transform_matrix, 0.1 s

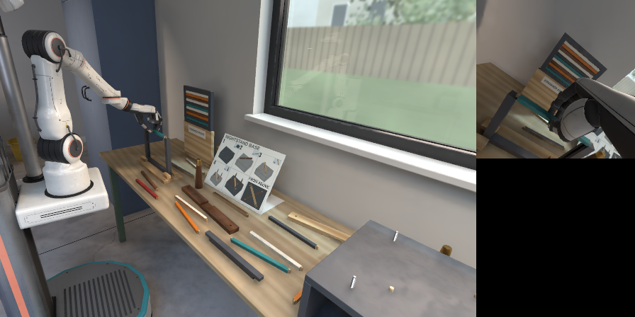R 500 337 1016, 32 4 -95, 94 14 32, 8, tips 20 54 175, 34 83 178, 8 83 178, -14 61 79, -31 59 72. Base. Camera 108 -1155 1461, 51 77 -38, 84 -54 5
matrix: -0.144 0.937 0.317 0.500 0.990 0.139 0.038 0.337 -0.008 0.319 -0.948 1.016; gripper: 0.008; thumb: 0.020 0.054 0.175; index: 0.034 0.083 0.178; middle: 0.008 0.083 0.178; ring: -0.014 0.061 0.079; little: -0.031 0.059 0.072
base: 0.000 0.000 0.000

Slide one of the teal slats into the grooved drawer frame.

matrix: -0.145 0.962 0.233 0.501 0.989 0.142 0.027 0.337 -0.007 0.234 -0.972 1.015; gripper: 0.000; thumb: 0.021 0.075 0.167; index: 0.031 0.070 0.174; middle: 0.008 0.069 0.172; little: -0.030 0.059 0.073
